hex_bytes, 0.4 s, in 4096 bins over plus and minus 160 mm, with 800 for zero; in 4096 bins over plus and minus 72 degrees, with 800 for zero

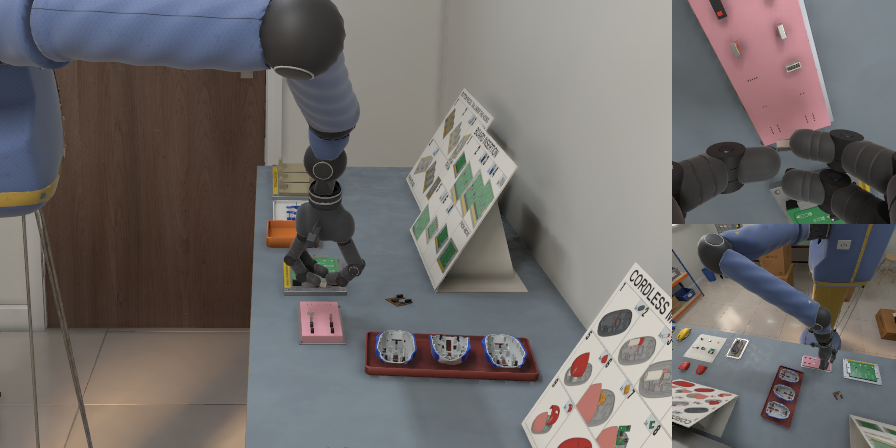R -3 708 2000, 2 96 29, -94 -8 33, 3, tips 0 -14 158, 15 13 161, -15 9 159. Base. Camera 1554, 1 29 96, 100 -2 0

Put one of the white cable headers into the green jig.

5A99DA8B29057F1B09FFF800800800800800800800800800800800800
